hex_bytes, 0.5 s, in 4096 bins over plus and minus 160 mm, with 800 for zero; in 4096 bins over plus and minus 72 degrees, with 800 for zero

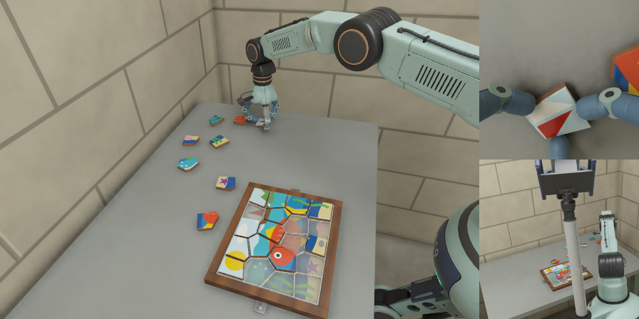R 49 572 880, 0 100 -2, -17 2 99, 39, tips 0 -31 133, 21 12 132, -23 13 132. Base. Camera 580, -3 64 77, 100 5 0

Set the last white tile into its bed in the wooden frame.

8017FB750800800800D48800800800800800800800800800800800800
